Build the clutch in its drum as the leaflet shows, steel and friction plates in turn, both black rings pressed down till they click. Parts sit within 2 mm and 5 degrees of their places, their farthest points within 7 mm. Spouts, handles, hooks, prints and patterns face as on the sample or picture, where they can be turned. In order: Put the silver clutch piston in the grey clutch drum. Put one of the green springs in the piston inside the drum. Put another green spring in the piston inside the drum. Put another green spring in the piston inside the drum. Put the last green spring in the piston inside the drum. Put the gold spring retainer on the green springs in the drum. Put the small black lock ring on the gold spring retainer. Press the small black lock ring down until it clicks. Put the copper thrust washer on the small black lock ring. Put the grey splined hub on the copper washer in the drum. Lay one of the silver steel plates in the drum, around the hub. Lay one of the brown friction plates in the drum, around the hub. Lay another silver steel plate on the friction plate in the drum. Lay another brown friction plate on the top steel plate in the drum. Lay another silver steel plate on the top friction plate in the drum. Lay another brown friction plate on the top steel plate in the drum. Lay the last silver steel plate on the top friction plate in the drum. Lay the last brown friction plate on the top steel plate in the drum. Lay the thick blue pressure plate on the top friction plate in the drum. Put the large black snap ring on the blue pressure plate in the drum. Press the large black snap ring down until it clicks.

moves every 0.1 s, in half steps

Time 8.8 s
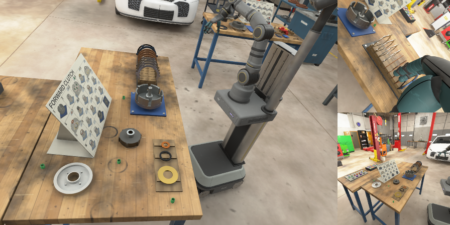C539 R591616613500600500407500464080t513490603i518589604m503590605e646586557

R498500499
R498494499
R498480499e500482500
R498462499e500464500
R497446501e499450502
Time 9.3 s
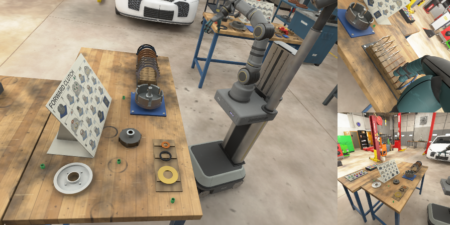C539 R591613613500600500407500464080t513490603i518589604m503590605e646584557

R497442501e499448502
R498444499e499448502
R498456499e501448498
R498474499e502462497
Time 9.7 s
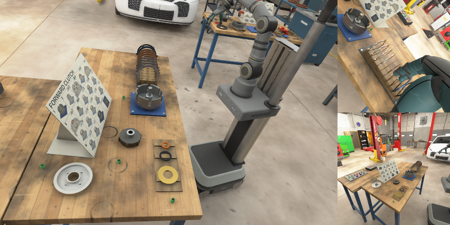C539 R591603613500600500407500464080t513490603i518589604m503590605e646574557

hold
hold
hold
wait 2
B501501500
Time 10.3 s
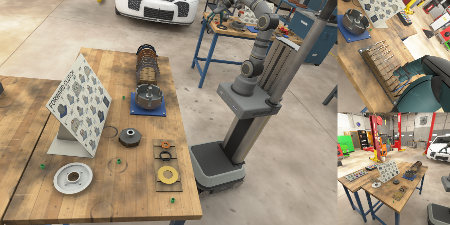C539 R591602613500600500407500464080t513490603i518589604m503590605e646572557

B505504498
B511509495
B518516492
B525522490
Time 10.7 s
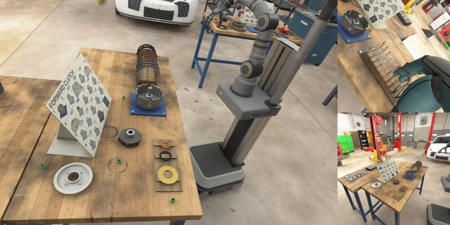C539 R589602610500600500406500465080t513490603i518589604m503590605e644572552

B532527488
B537531485
B542536483
B547539481
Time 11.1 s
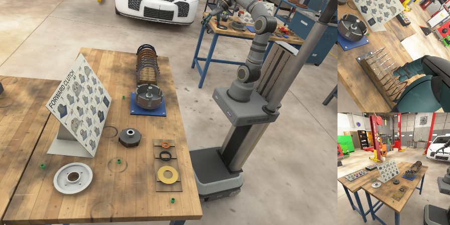C539 R582602596500600500405500469080t513490603i518589604m503590605e634572536

B551542479
B553545478
B555547478
B556547477
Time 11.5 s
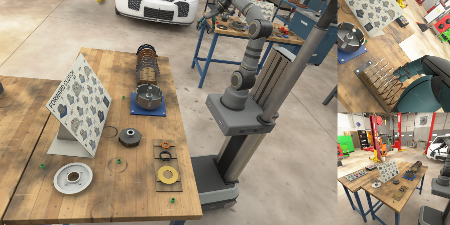C539 R571602576500600500403500474080t513490603i518589604m503590605e619572513

B557547477
B556547477
B555546478
B552544479
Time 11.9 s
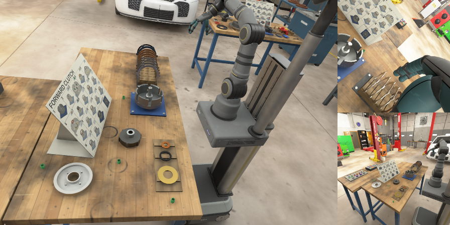C539 R557602556500600500402500481080t513490603i518589604m503590605e602572490

B549541480
B545538482
B540533484
B534529486
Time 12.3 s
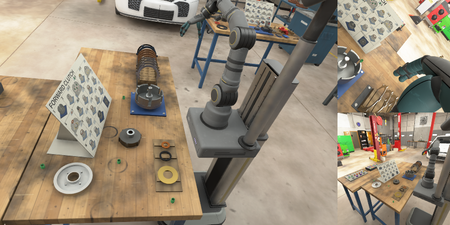C539 R545602539500600500401500486080t513490603i518589604m503590605e586572472

B528524488
B522519491
B515513494
B508507497
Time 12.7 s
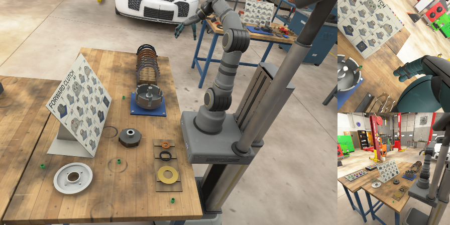C539 R539602531500600500401500489080t513490603i518589604m503590605e578572463

hold
hold
hold
hold
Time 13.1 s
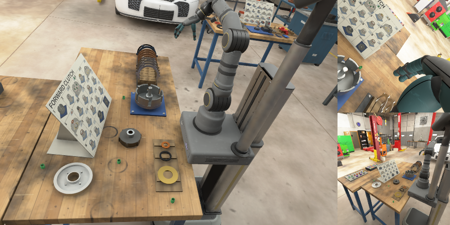C539 R539602531500600500401500489080t513490603i518589604m503590605e578572462

hold
hold
Ri501500500
Rm501500500
Ri502500500m502500500
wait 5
R489504491t500505501i500492501m500494500
R478508478t500511501m500489500
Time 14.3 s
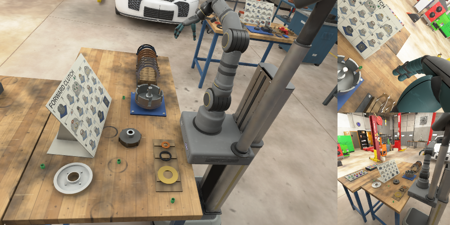C539 R539602531500600500401500489080t513491604i520587605m505589605e578572462

R458516457500498500500t500508501m500488500
R440522436500496500500t500506500i500495500m500495500
R424528420500496500500t500501500i500499500
R415530412500494500500t500509501i500496501m500497500
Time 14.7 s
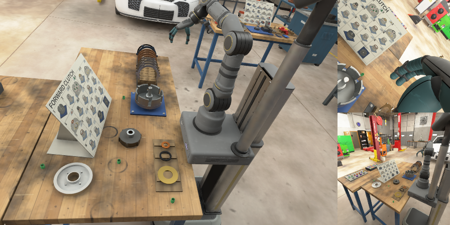C539 R529606521500600500401500487066t513500605i520579605m505579605e579572455

R413532408t500502500i500498500m500498500
R413534408500494500500t500508500i500496500m500496500
R414534407t501518499i500491500m500491499
R412534406500494500500t500500499i500501500m500499500
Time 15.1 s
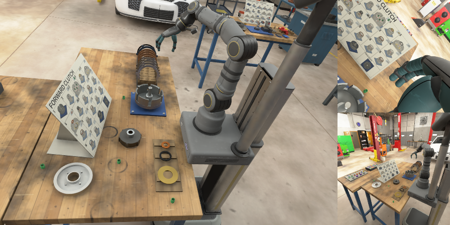C539 R514612505500600500401500484053t513509605i520574606m505574605e581572447

R411534407t500493500i500502500m500503500
R413534408499494502500
R413534408
R413534408499494502500e487500502
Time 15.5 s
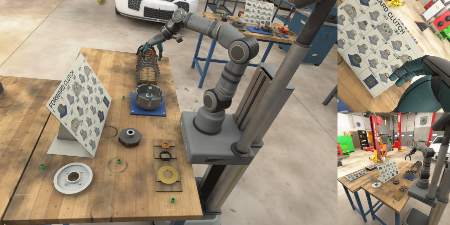C539 R498618489500600500402500481061t513503605i520576606m505577605e581572445

R413534408500494500500
R413534408
R413534408500496500500
R413534408499496502500
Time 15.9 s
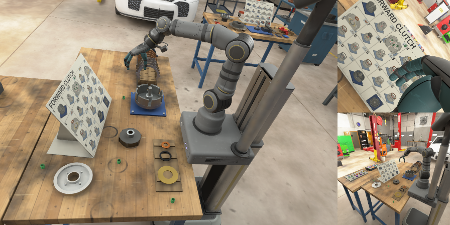C539 R483624472501600501402501478062t513502605i520576606m505577605e578572448

R416536406499494502500
R420538404499494502500
R427542400499494502500
R435546398499494502500
